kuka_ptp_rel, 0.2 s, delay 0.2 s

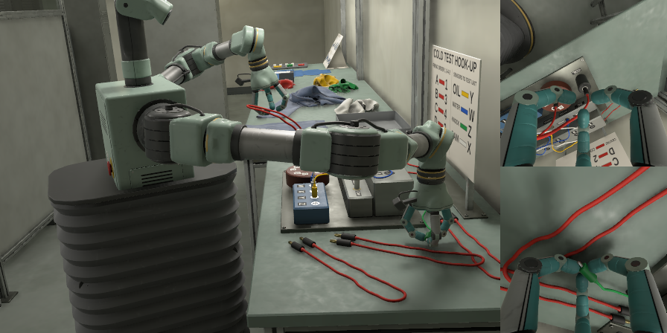R joints 86 44 -95 73 119 -97 -7, 582 -346 12, 0 0 -100, 42 91 0, 12, tips 0 -15 130, 14 8 130, -11 4 129. L joints 106 56 -83 116 134 -122 -8, 475 290 228, 26 5 -97, 33 94 13, 25, tips 0 21 133, 18 -11 133, -18 -10 132. Torso joints 316. Base. Camera -138 -1248 561, 31 91 -29, 94 -34 -8

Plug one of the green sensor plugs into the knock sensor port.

R: PTP_REL {A1 -0.25, A2 5.11, A3 0.05, A4 5.53, A5 -0.82, A6 0.25, A7 0.37}
R: GRIP(0.5)
R: SET_thumb({thumb_x 0.0, thumb_y -2.8, thumb_z 2.3})
R: SET_index({index_x 3.1, index_y 1.9, index_z 2.0})
R: SET_middle({middle_x -3.9, middle_y 2.2, middle_z 3.1})
L: GRIP(25.6)
